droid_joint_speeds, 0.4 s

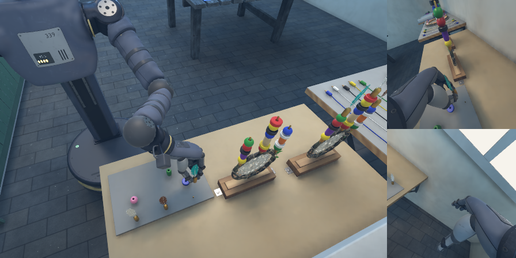R joints 99 51 -67 108 -107 95 -127, 540 -220 1035, 0 0 -100, 100 0 0, 96, tips 15 -12 123, 21 106 124, 4 106 125, -13 107 122, -28 104 102. L joints 55 17 -32 76 -5 -113 107, 673 297 823, 34 1 -94, 4 -100 0, 1, tips 15 -35 124, 16 -57 126, 7 -44 66, -10 -40 58, -21 -40 52. Torso joints 549. Base. Camera 907 179 1362, -57 27 -77, 41 91 2

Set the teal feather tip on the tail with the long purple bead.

[0.01, -0.01, 0.00, 0.00, 0.00, 0.01, 0.00, 0.00, 0.000, 0.000, 0.000, 0.000, 0.000, 0.000, 0.000, 0.000, 0.000, 0.000, 0.000, 0.000, 0.000, 0.000, 0.000, 0.04, -0.36, 0.83, 0.09, -0.87, -0.08, -0.83, 1.00, 0.000, 0.000, 0.000, 0.000, 0.000, 0.000, 0.000, -0.003, -0.003, -0.002, -0.002, -0.002, 0.000, 0.000, 0.000, -0.002, 0.000, 0.000, 0.000]
